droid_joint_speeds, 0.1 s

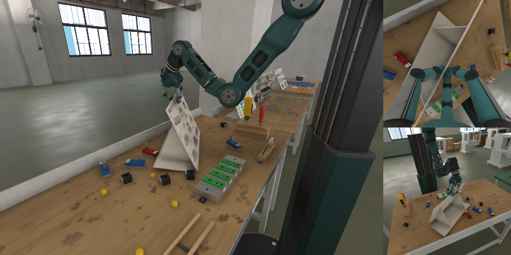R joints 17 26 108 -2 -98 148, 501 -191 263, -11 -35 -93, -98 -10 15, 0, tips 0 -13 152, 4 2 150, -6 4 152. Torso joints 839. Base. Camera 290 693 493, 14 -91 -38, -99 -16 1

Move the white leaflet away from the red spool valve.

[0.16, -0.22, 0.55, 0.17, -0.20, -0.06, 0.86, 0.000, 0.000, 0.000, 0.000, 0.000, 0.000, 0.000, 0.000, 0.000, 0.000, 0.000, 0.000, 0.00]
